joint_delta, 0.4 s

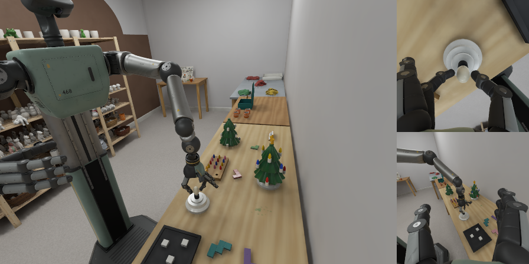R joints 21 63 -7 94 -63 50 132, 534 -282 492, 22 97 -11, 97 -23 -3, 126, tips 0 -75 145, 23 74 147, 0 74 147, -23 74 147. L joints 84 9 -133 63 -47 13 -156, 592 129 92, -1 -1 -100, -61 -79 1, 31, tips 0 25 145, 23 -92 138, 0 -24 146, -23 -96 135. Torso joints 925. Base. Camera 1010 -387 688, -53 73 -42, 83 55 -9

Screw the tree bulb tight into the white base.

L448533631472409426883501t500501500i500490491m500499500r500494495 B500500500
